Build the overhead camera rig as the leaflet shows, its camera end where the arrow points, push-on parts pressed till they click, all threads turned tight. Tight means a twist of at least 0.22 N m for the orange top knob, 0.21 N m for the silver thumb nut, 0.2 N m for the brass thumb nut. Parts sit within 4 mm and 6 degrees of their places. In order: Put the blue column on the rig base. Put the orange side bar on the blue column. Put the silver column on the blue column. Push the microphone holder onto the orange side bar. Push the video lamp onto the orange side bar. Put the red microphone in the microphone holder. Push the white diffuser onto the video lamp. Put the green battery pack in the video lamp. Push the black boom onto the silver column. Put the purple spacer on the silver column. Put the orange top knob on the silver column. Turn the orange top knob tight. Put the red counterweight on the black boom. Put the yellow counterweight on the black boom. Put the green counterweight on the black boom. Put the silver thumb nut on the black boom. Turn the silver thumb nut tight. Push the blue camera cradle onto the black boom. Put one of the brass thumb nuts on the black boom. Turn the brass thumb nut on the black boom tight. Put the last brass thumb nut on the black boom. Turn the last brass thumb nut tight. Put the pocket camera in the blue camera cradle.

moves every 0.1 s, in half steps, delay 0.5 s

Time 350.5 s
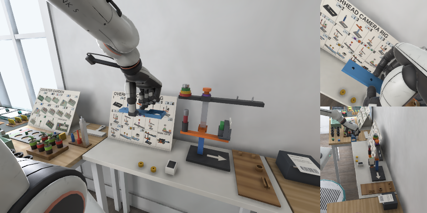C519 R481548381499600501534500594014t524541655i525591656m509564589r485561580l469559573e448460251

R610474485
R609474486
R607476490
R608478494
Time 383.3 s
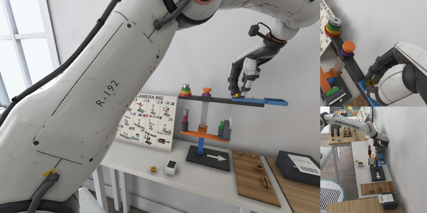C519 R579529397496600501484499599015t522548677i534585678m510582677r486559588l469557579e505474311

Rt499497499i504502500m497505500
Rt491497500i509498500m503509500
Rt484498500i513492500m510512500
Rt482501500i512489500m513511500
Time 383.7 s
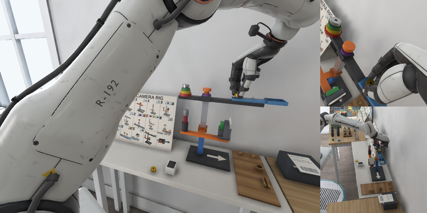C519 R579529397496600501484499599013t529548677i527588678m505576677r486559588l469557579e504474311

Rt489504500i506490500m510504500
Rt498510499i499491499m505496499
Rt505516497i494491498m501490498
Rt507517497i493491498m499489498
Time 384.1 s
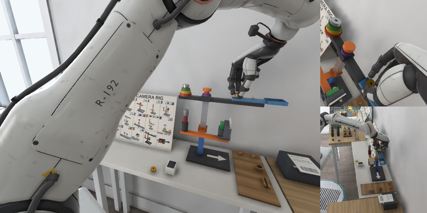C519 R579529397496600501484499599021t528545676i531591678m502582678r486559588l469557579e504474311

Rt509514497i495495498m498490497
Rt510514497i496496498m497490497
R499500498t511514496i495497498m496490497
Rt511515496i494497498m495489497
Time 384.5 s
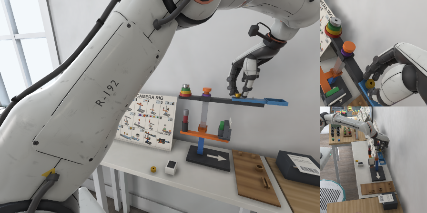C519 R579529397496600501484499599016t512548676i542579677m515590677r486559588l469557579e504474311

Rt512515495i493496497m494488497
Rt511517495i493496497m494488497
Rt510518494i493494497m495488497
Rt507519494i494493496m497489497
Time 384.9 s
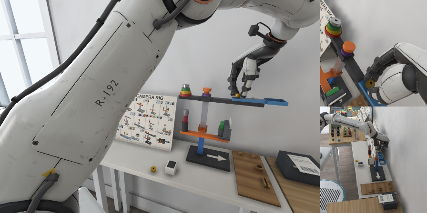C519 R579529397496600501484499599012t514549677i539579678m515587678r486559588l469557579e504474311

Ri495492497m499491498
Rt503500499i498502499m497501501
Rt503497499i501504500m495504501
Rt501496500i503503500m495505501
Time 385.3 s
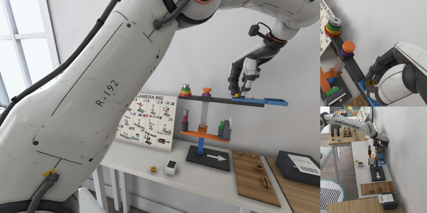C519 R579529397496600501484499599016t521547677i534585678m510583678r486559588l469557579e505474311

Rt495496500i507500500m500508500
Rt487498500i512494500m508510500
Rt482500500i513490500m513511500
Rt485503500i509489500m512507500
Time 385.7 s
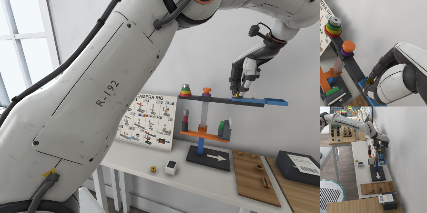C519 R580529397496600501484499599012t530549677i526589678m505575677r486559588l469557579e505474311

Rt494507499i502491499m507500499
Rt502514498i496491498m502493498
Rt507517497i493491498m499489498
Rt509514498i494494499m498490498
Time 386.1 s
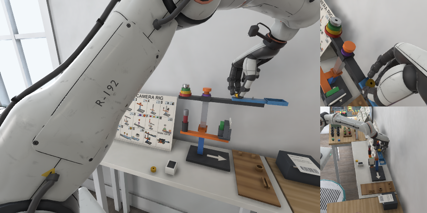C519 R579529397496600501484499599022t525544677i534590678m503585677r486559588l469557579e504474311

Rt510513497i495495498m498490497
Rt510513496i495496497m497491497
Rt510514495i494496497m496491497
Rt510515495i493495497m494490497
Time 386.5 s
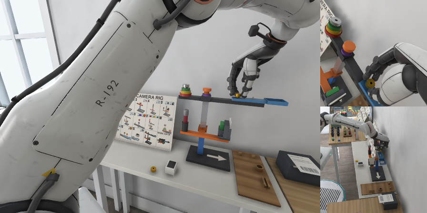C519 R579529397496600501484499599015t512548676i542579677m515590677r486559588l469557579e504474311

Rt509516495i493495497m494490498
Rt509517495i493494497m495489498
Rt507518495i493493497m497490498
Rt506518495m498490498
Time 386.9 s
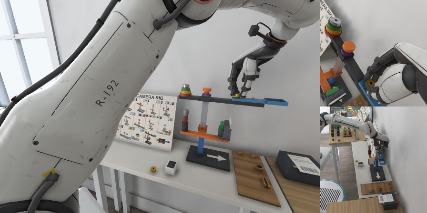C519 R579529397496600501484499599013t516549677i539581678m515586677r486559588l469557579e505474311

Rt504502499i497502499m497500501
Rt503498499i500504499m495502501
Rt502497499i501504499m496504501
Rt498497499i505501500m499506500
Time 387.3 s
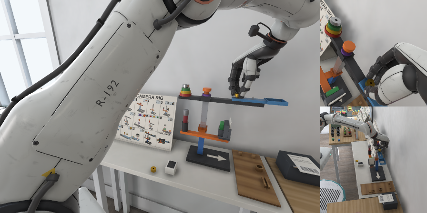C519 R579529397496600501484499599014t524548677i532586678m507580677r486559588l469557579e504474311

Rt490497500i510497500m505510500
Rt483499500i514491500m511512500
Rt483501500i512489500m513510500
Rt490505500i505490500m509503500
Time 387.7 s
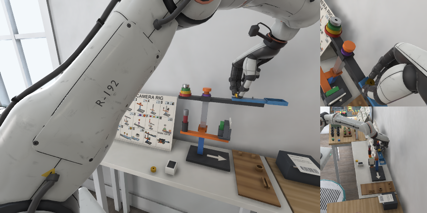C519 R579529397496600501484499599015t530547677i526590677m503577677r486559588l469557579e504474311

Rt499511499i497491499m504495499
Rt505517497i493491498m500490498
Rt510515497m498488497
Ri495495498
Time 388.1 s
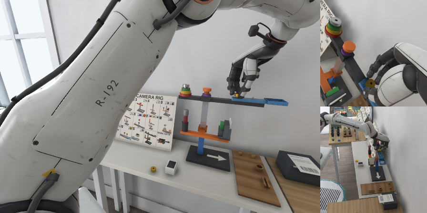C519 R579529397496600501484499599023t522544676i537588677m506587678r486559588l469557579e504474311

Rt510514497i495496498m497490497
Rt510515496i494497498m496490497
Rt511515495i494497497m495489497
Rt512516495i493496497m494488497
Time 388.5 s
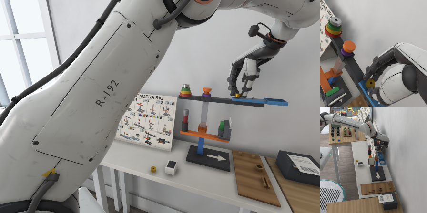C519 R579529397496600501484499599012t512549676i541578677m515588677r486559588l469557579e504474311

Rt511517495i493495497m495488497
Rt508518495i493493497m496489498
Rt506519495i494492497m497490498
Rt504502499i497500499m497498500
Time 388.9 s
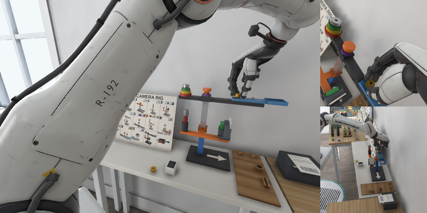C519 R579529397496600501484499599014t515549677i538580678m515587678r486559588l469557579e504474311

Rt503500499i499502499m496501500
Rt503497499i501504499m495504501
Rt500497500i503502500m497505501
Rt493496500i508499500m502508500
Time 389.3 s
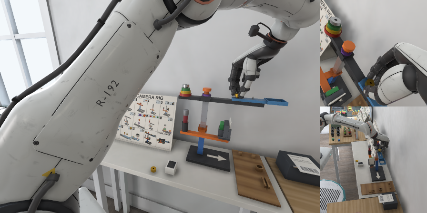C519 R580529397496600501484499599015t525547677i531587678m508580677r486559588l469557579e505474311

Rt485498500i513493500m509511500
Rt482501500i513489500m513511500
Rt487504500i508490500m511506500
Rt496509499i500491499m506498499
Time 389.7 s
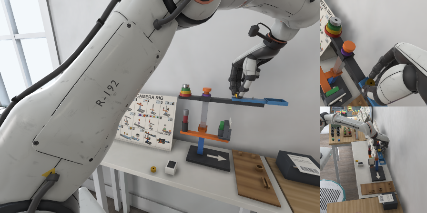C519 R579529397496600501484499599016t531547677i527591677m502578677r486559588l469557579e504474311

Rt504515497i494491498m502491498
Rt507517497i493491498m499489498
Rt509513497i495495498m498490497
Rt510513497
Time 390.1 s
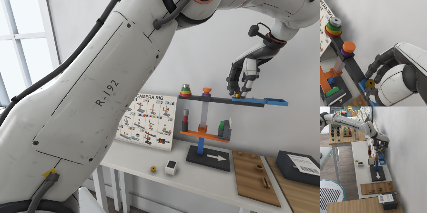C519 R579529397496600501484499599022t517544677i540586678m509590678r486559588l469557579e504474311

Rt510514496i495496498m496491497
Rt510514495i494496497m495490497
Rt510515495i493496497m494490497
Rt510516495i492495497m495489498
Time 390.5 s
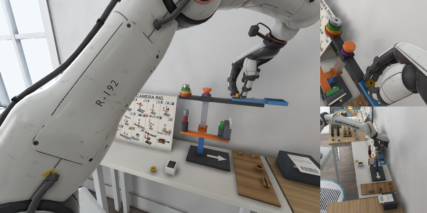C519 R579529397496600501484499599011t513550676i540578678m516587677r486559588l469557579e504474311

Rt509517495i492494497m495489498
Rt508518495i493493497m497489498
hold
Rt503501499i499502500m497500501
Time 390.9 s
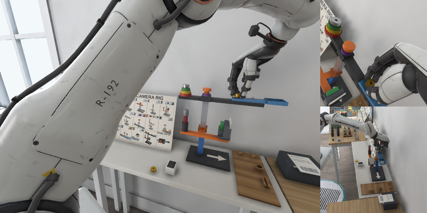C519 R579529397496600501484499599013t517549677i538581678m514586677r486559588l469557579e505474311

Rt503498499i501504500m495503501
Rt502497500i502504500m495504501
Rt496497500i506501500m499507501
Rt488497500i511496500m506510500
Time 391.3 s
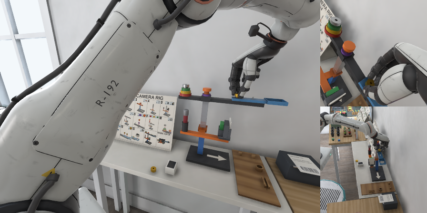C519 R579529397496600501484499599014t527548677i528587678m506578677r486559588l469557579e504474311

Rt482499500i513490500m512512500
Rt484502500i510489500m513509500
Rt492507499i503490499m508502499
Rt501513498i496491498m503493498
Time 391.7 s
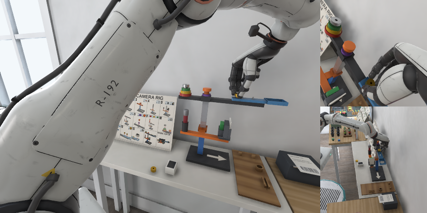C519 R579529397496600501484499599018t532546677i528591678m501579678r486559588l469557579e504474311

Rt506517496i493491497m500489497
Rt510514497i494494498m498489497
Rt510514497i495495498m498490497
Rt510514496i495496498m496490497
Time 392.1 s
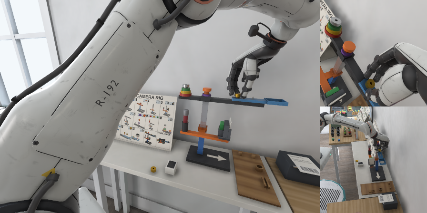C519 R579529397496600501484499599022t514544677i542583678m512591678r486559588l469557579e504474311

Rt511515496i495496498m495490497
Rt511516495i494496497m494489497
Rt511517495i493495497m495488498
Rt510517495i492494497m496488498
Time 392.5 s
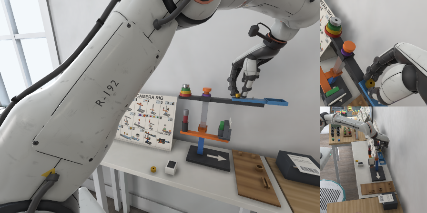C519 R579529397496600501484499599012t513549676i539579678m516588677r486559588l469557579e504474311

Rt508518495i493493497m496489498
Rm497491497
Rt503502499i497501499m497500500
Rt503499499i500503499m496502501
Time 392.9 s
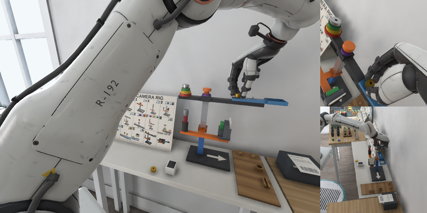C519 R579529397496600501484499599015t519548677i536584678m511585677r486559588l469557579e505474311

Rt503497499i501504499m496504501
Rt499497500i504502500m497505501
Rt491496500i509498500m503509500
Rt484498500i513492500m510511500
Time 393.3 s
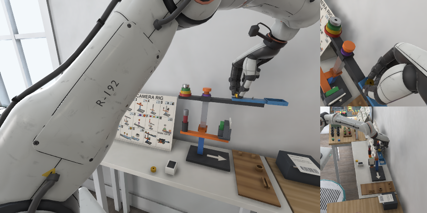C519 R579529397496600501484499599012t529548677i528588678m505576677r486559588l469557579e505474311

Rt483501500i512488500m513510500
Rt489504500i506490500m510505500
Rt498510499i499491499m505497499
Rt505516497i494491498m501491498
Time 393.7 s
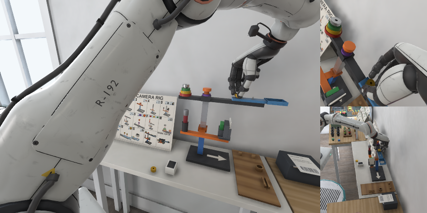C519 R579529397496600501484499599019t531546677i528592677m501580678r486559588l469557579e504474311

Rt506517497i493491498m499489498
Rt509513497i495495498m498490497
Rt510513497i495496498
R499500498t511514496i495496498m496490497
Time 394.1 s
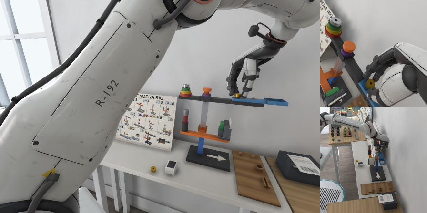C519 R579529397496600501484499599020t513545677i543581678m514592678r486559588l469557579e504474311

Rt510514495i494496497m495490497
Rt510515495i493496497m494489498
Rt510517495i492495497m495489498
Rt509518495i493494497m496489498
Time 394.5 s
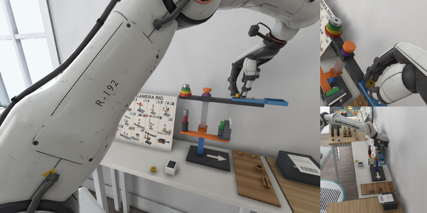C519 R579529397496600501484499599011t513550677i540578678m516587678r486559588l469557579e504474311

Ri494493497m497490498
Rt504519494i496492497m498491497
Rt503501499i498502499m496500500
Rt503498499i500505499m495503500
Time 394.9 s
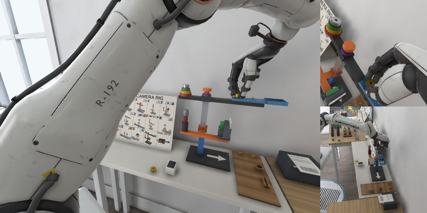C519 R579529397496600501484499599014t519548677i536583678m512584677r486559588l469557579e505474311

Rt501497500i502504500m496505501
Rt495496500i507500500m501508501
Rt487497500i512494501m508511501
Rt482500500i513489500m513511500
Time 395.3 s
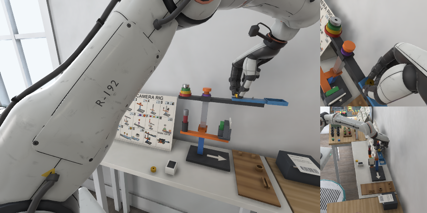C519 R580529397496600501484499599013t529548677i527588678m505576677r486559588l469557579e504474311

Rt486503500i509489500m512507500
Rt494508499i502491499m507500499
Rt502514497i496491498m502493498
Rt506517496i493491497m499489497
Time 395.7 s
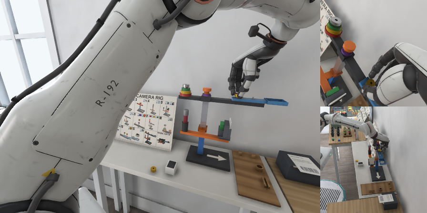C519 R579530397496600501484499599020t530545677i529592678m501581678r486559588l469557579e504474311

Rt509514497i494495498m498489497
Rt510514497
Rt511514496i495496498m496490497
Rt511515496i495496498m495489497
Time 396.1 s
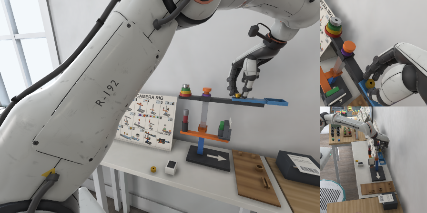C519 R579530397496600501484499599017t512547677i543580678m515591678r486559588l469557579e504474311

Rt511516495i493496497m494489497
Rt510517495i493495497m494488498
Rt509518494i493494496m495489497
Rt507518495i494492497m496489498
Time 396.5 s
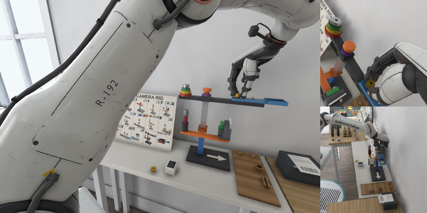C519 R579530397496600501484499599014t514549677i539579678m516588677r486559588l469557579e504474311

Ri495491497m498491498
Rt503501500i497501500m497499501
Rt503498500i500503500m495503501
Rt502497499i501504499
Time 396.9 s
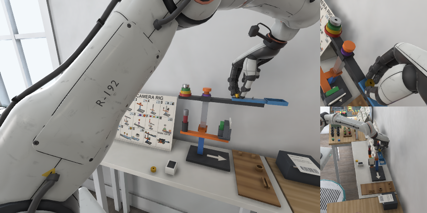C519 R579529397496600501484499599016t521548677i534585678m511584677r486559588l469557579e505474311

Rt498496499i505501499m498506500
Rt489496500i510497500m505510500
Rt483499500i514491500m511512500
Rt483502500i512489500m513510500
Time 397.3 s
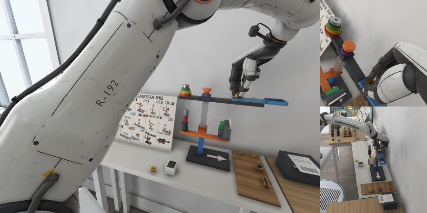C519 R579530397496600501484499599012t530549677i526589678m505576677r486559588l469557579e504474311

Rt491506499i505490499m509503499
Rt499511499i497491499m504495499
Rt505516497i493491498m500490498
Rt509514497m499488497
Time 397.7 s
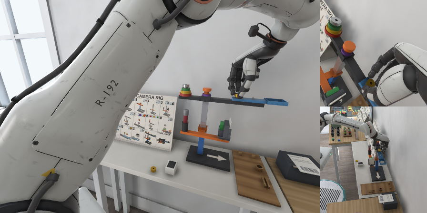C519 R579529397496600501484499599021t528544677i532591678m502583678r486559588l469557579e504474311

Rt510513497i495495498m498490497
Ri495496498m497491497
Rt510514496i494496498m495491497
Rt510515495i494496497m495490497
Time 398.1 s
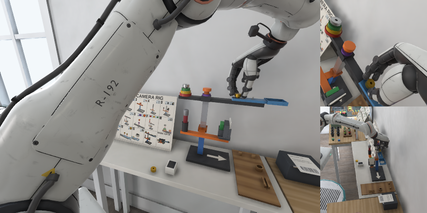C519 R579530397496600501484499599014t512549676i542578677m515590677r486559588l469557579e504474311

Rt510515495i493496497m495489498
Rt510516495i493495497m495489498
Rt509518495i493494497m496489498
Ri494493497m497489498
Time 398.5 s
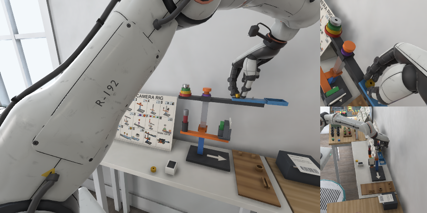C519 R579529397496600501484499599012t515550677i539579678m515586677r486559588l469557579e504474311

Rt505502499i496501499m497498500
Rt503500499i499503499m496501500
Rt503497499i501504499m496504500
Rt500498500i503503500m497505501
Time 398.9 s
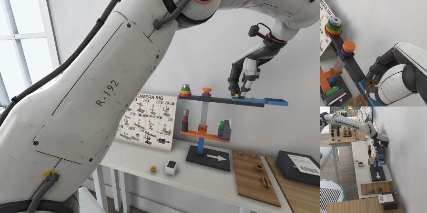C519 R579529397496600501484499599015t522548677i534585678m509583677r486559588l469557579e504474311

Rt493497500i508499501m502508501
Rt485498500i512493500m509511500
Rt482501500i513488500m513511500
Rt487503500i507489500m511506500
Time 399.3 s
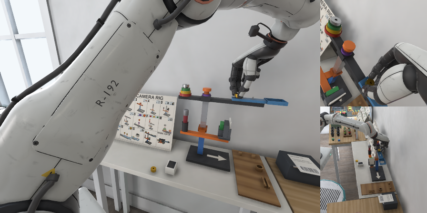C519 R580529397496600501484499599015t530547677i527590678m503577677r486559588l469557579e504474311

Rt496509499i500491499m506498499
Rt504515497i494491498m502491498
Rt507517496i493491497m499489497
Rt510514497i495495498m498489497
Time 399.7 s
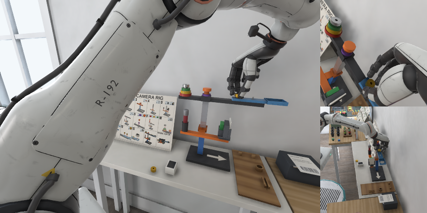C519 R579530397496600501484499599022t527545677i533591678m502584678r486559588l469557579e504474311

Rt510514497i495495498m497490497
Rt511514496i495496498m496490497
Rt511515495i494496497m495490497
Rt511516495i493495497m494489497
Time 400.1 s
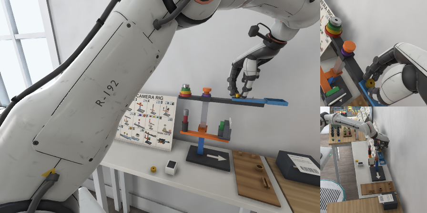C519 R579530397496600501484499599014t512549677i542578678m515590677r486559588l469557579e504474311

Rt510517495i493495497m494489498
Rt508518495i493493497m495489498
Rt507519495i494492497m497490498
Ri495492497m498491498
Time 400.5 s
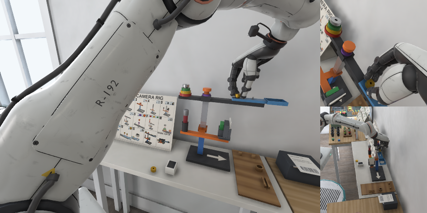C519 R579529397496600501484499599014t516548677i538581678m515586677r486559588l469557579e504474311

Rt503501499i498501499m497500501
Rt503497499i500504499m495503501
Rt501496499i502504499m496505501
Rt496496500i506501500m499508500
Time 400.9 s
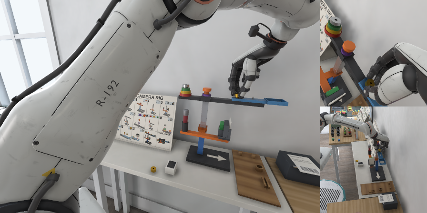C519 R579530397496600501484499599015t524548677i532587678m508580677r486559588l469557579e504474311

Rt488497500i511495500m506511500
Rt482499500i514490500m512512500
Rt484502500i511489500m513509500
Rt492506500i503491500m508501500
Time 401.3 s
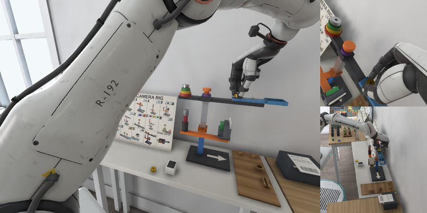C519 R579530397496600501484499599014t531548677i527590678m503577677r486559588l469557579e504474311

Rt501513498i496491498m503493498
Rt506517497i493491498m500489498
Rt510514497i495494498m498489497
Ri495495498
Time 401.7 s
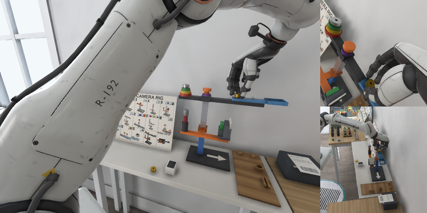C519 R579529397496600501484499599022t523544677i536589678m505587678r486559588l469557579e504474311

Rt510513497i495496498m497491497
Rt510514496i494496498m496490497
Rt511515495i494496497m495490497
Rt511516495i493496497m494489498
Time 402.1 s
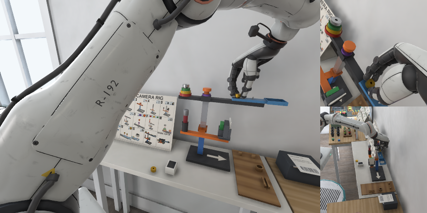C519 R579530397496600501484499599012t512550676i541578677m515588677r486559588l469557579e504474311

Rt510517495i493495497m495488498
Rt509518495i493494497m496488498
Ri494492497m498489497
Rt504502499i496501499m497499500
